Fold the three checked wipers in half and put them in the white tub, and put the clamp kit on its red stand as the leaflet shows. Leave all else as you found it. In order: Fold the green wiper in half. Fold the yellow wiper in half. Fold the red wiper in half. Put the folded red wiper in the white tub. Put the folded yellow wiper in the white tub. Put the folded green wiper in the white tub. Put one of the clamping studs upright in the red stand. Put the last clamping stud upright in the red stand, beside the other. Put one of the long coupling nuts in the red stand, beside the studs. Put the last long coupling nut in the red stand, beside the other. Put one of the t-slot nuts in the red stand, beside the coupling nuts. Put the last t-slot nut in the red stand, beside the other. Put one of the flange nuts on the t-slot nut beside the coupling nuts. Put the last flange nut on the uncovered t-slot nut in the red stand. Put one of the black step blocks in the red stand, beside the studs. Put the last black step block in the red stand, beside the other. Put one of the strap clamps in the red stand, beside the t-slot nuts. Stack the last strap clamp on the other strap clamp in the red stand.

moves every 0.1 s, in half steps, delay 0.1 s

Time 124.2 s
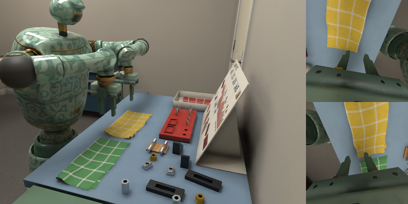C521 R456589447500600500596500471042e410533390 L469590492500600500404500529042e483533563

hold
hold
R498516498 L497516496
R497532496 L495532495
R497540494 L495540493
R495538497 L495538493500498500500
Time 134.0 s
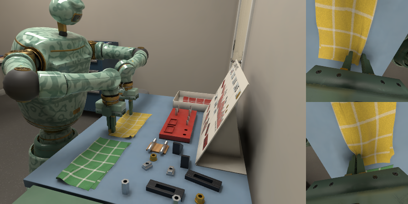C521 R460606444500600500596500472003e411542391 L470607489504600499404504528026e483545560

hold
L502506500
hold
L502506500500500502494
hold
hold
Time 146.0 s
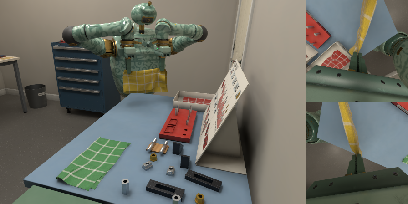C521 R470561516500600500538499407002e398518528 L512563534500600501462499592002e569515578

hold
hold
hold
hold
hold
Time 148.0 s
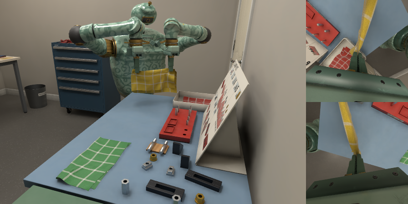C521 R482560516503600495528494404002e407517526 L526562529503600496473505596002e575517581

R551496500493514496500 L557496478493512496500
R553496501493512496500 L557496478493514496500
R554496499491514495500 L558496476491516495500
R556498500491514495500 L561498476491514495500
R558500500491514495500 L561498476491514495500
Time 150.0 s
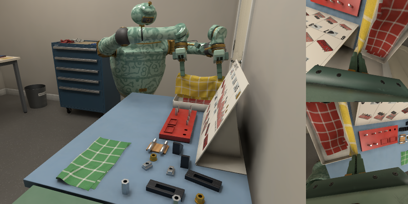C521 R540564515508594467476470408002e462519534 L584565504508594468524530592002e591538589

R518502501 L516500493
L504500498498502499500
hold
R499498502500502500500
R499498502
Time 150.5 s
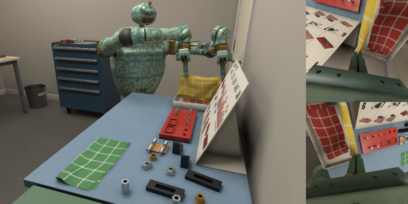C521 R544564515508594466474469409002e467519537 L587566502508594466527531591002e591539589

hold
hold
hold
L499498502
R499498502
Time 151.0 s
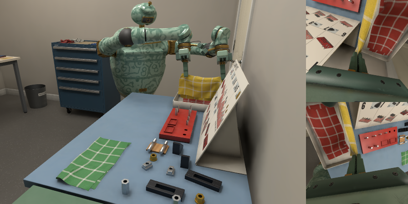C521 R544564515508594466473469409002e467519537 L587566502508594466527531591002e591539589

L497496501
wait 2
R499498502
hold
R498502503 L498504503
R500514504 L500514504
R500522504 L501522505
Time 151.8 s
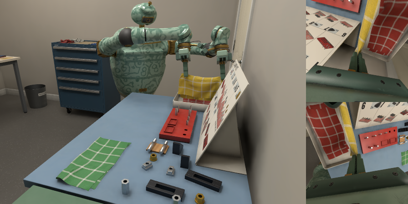C521 R544565515508594466473469409002e467519537 L587566503508594466527531591002e591539589

R501524505501500498500 L501524505
R500522507e498522492 L500522507
R499522509 L500522507
R500522507 L502522508
R501522510 L501520510
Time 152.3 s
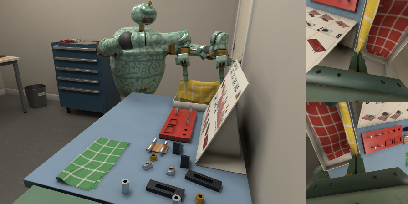C521 R544571517508594466473470409002e466524535 L587572504508594466527531591002e593543591

R502520513 L503520511
R502518513 L502518513
R502520513 L504518514
R504520514 L504518514
R505518515 L502520515499500502500
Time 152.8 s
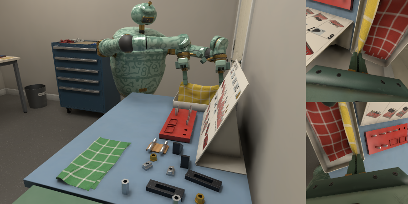C521 R545577519508594466473469409002e467527535 L588578507508594466527531591002e595547594

R504518516 L503520518
R505520519 L505518519
R504522521 L505520519
R506520522 L505522519
R506520522 L504520521
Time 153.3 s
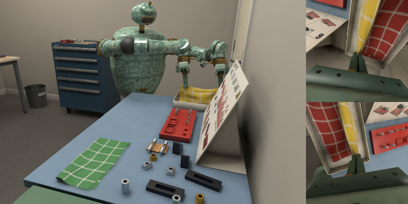C521 R546583524508594466473469409002e469530535 L589584511508594466526531591002e599551599

R504522521 L506520522
R504522521 L506520522501500498500
R506520522 L506522522
R506520522503498499500 L506522522
R506522522 L507522520502500501500
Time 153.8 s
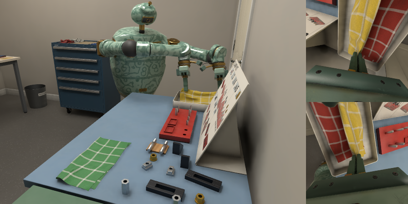C521 R548588529508594466473469409002e471533536 L591590517508594466527531591002e602554604

R504522521 L505522519
R505520519 L505520519503500499500
R505518519501500498500 L502518520
R505518519 L503518518
R503518518503500499500 L506518517
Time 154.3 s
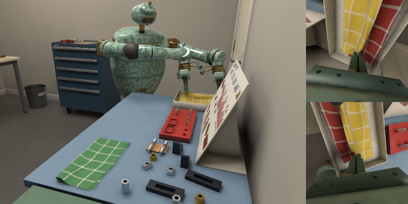C521 R549594534509594468473471408002e473537538 L592596522508594468527529592002e604557609

R504518516 L504516516503500499500
R504516516 L504516516
R504514514 L502514515
R504512514503500499500 L502512513
R503512511 L503510511503500499500
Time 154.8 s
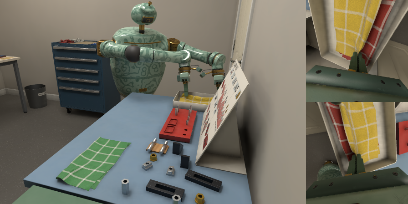C521 R550599539510595469473472408002e474540539 L594600526509595469527528592002e605559613

R501510510503502499500 L502510508
R500508507 L500508507503500499500
hold
hold
L500498500
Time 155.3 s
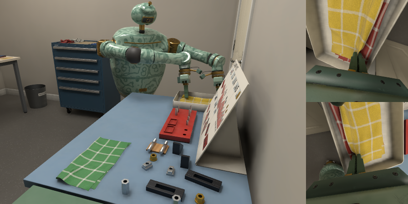C521 R551602541510595471473474407002e475542539 L594603528509595471526526593002e605559614

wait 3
R498496499500500500510 L500496500498502499510
R498496499500498500517 L500494500498502499518
R498494499 L500492500
R498490499 L500490500501500498500
R498486499 L499486502
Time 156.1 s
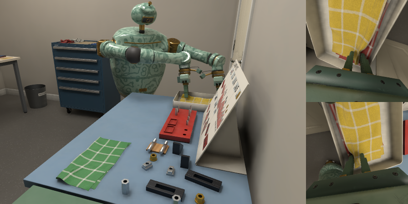C521 R551601540510595471474474407019e475542539 L594602528509595470527527592020e606559614

R499482502 L498480503
R500476504 L500474504
R500470504500500500506 L500470504500500500505
R500464504503500499500 L499464506
R499460506503500499504 L497460505503500499507
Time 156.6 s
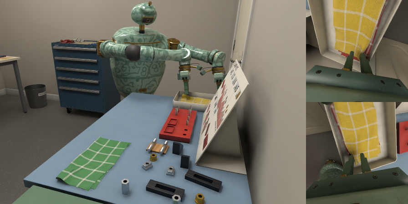C521 R551596540510595471473474407025e474538539 L594597528510595470527526593022e606557614

R497456505504500498500e493480496 L497456505505500499500
R496454507505500499503e495482497 L496454507505500499504
R497452505e496478500 L496454507505500499500
R497454505503500499500 L497456505505500499500
R498472503503500499500 L498472503
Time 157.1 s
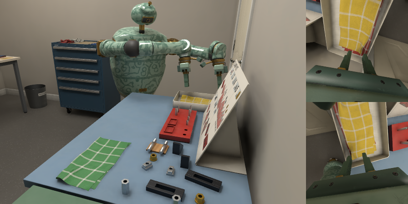C521 R550584542511596474473478406032e473533539 L594585529511596474528522593033e606550612

R499490502
L499498502
hold
hold
hold
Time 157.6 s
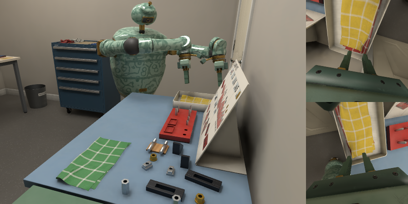C521 R550581542511596476473479406032e473531539 L593582530511596475528521594033e606548611

R464502495503494502500 L464504506502492504500
R428506488504486505503 L428508511506484506500
R410508484506482506500 L411506513507482504500
R411508485508480507500 L414506516506482506503
R415508487508480507500 L415508517506482506500
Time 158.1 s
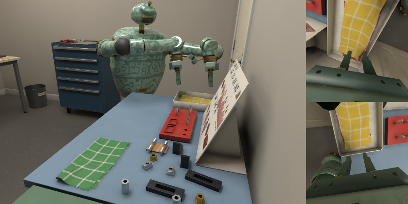C521 R536582539511597480483482403035e462531531 L579583532511597480517518597034e605546608

R415508487508480507500 L415508515508480507500
R413508486508482507500 L413506514508482507500
R411508485508482507503e421512476 L414508516508482507500
R412508487508480507500 L415508517508482507500
R413508486508480507500 L415508515508482507503
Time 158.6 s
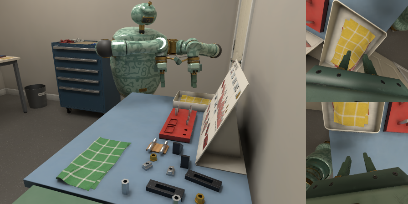C521 R513584535509599487502487401039e440532522 L556585536509599487498513599036e599542599

R413508486506482506500 L415506515506480506500
R411508485506482506500 L414506516505480508500
R410508486507480509500 L414506516507482509500
R413508486507480509500 L413508514508482507500e455494457
R413508486508482507503 L413508514508482507500e453496458
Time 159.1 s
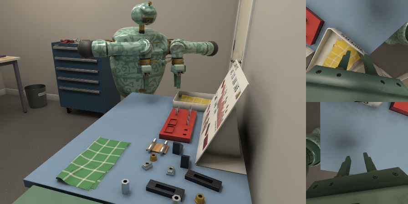C521 R490587531505600494520493402038e418533521 L534587540505600494480507598039e590537588

R413508486506482506500 L414508516508482507503e452494463
R415506487506482506500 L416506516506482506500e450492466
R419506487506482506500 L420504513506482506500e451492469
R450504491504488505500 L448504509504488505500e470498480
L482500503501496503500e492504493
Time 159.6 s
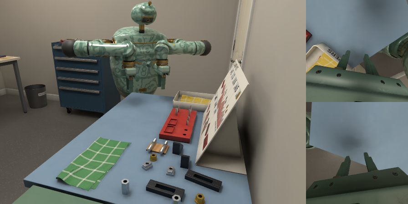C521 R468589526501600500536499407041e396533525 L512589543501600500464500593042e576535578

R502498501 Le502504501
hold
hold
hold
L502500501
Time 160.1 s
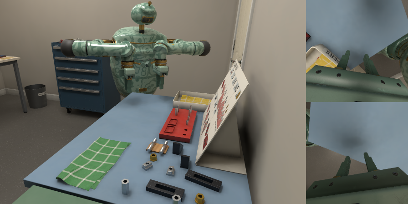C521 R468589526500600500537500407041e395533526 L511590543500600500463500593042e575536577

hold
R500498500
hold
hold
hold
hold
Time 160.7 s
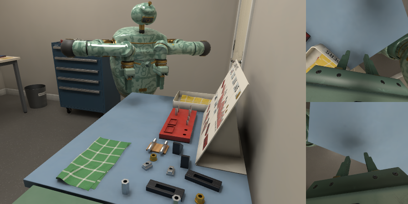C521 R468589526500600500537500407041e395533526 L511590543500600500463500593042e575536577

B500495504
B500489509
R498500499 B500483513
B501478517
B501472522
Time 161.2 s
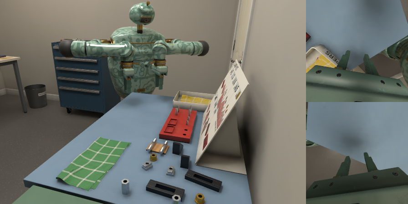C521 R467589524500600500539500408041e394533523 L509590542500600500461500592042e573536578

B501467527
B501462531
B501457534
B502452538
B502449541
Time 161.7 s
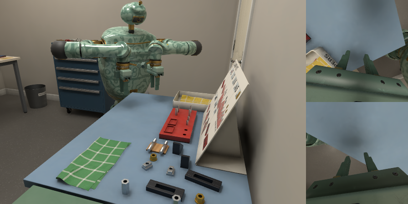C521 R463589516500600500549500413041e391533508 L503590539500600500451500587042e563536581

B502445544
B503442546
B503439548
B503438549
B503435552
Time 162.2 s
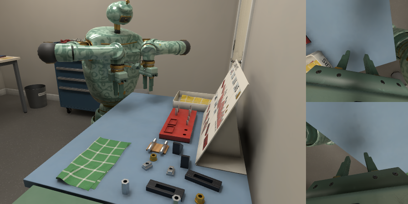C521 R458589503500600500563500423041e388533483 L493590532500600500437500577042e546536584

B503434553
B504433553
B504432554
B503434553
B503434552
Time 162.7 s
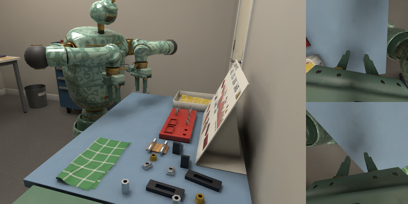C521 R455589487500600500577500437041e391533454 L484590523500600500423500563042e526536584

B503436550
B503437550
B503441547
B503443546
B503446544
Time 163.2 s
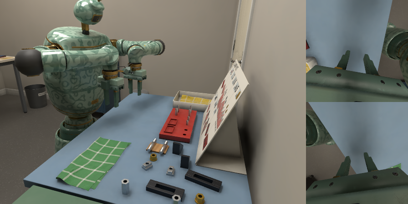C521 R456589471500600500588500452041e399533427 L478590512500600500412500548042e507536580

B502450540
B502454536
B501458533
B501463530
B501468525
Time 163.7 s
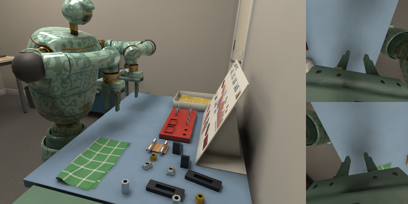C521 R458589460500600500594500465041e408533407 L474590503500600500406500535042e493536574

B501473521
B500478517
B500485512
B500490508
hold
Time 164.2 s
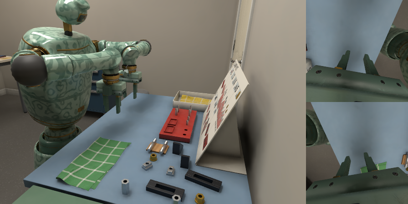C521 R460589455500600500596500471041e414533398 L473590499500600500404500529042e486536571

B500494501
B501486500
B501477500
B500468499
B500458500
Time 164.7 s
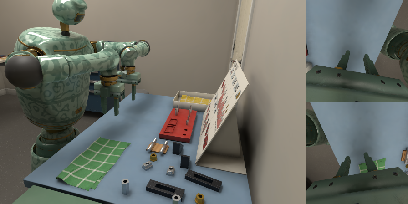C521 R458589448500600500596500471041e413533392 L471590492500600500404500529042e485536565

B501451500
B501445500
B501441500
B501440500
B501438500
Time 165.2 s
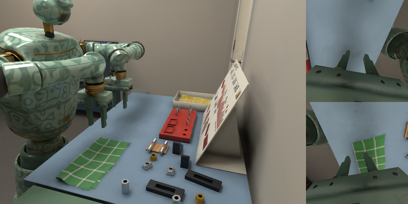C521 R451589420500600500596500471041e406533366 L463590465500600500404500529042e478536540

B500440500
B500442500
B501447500
B501453500
B500461500
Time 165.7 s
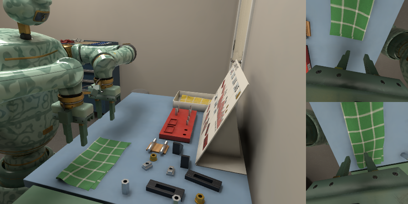C521 R443589391500600500596500471041e398533336 L455590435500600500404500529042e469536509

B500469501
B500480500
B500490500
hold
hold
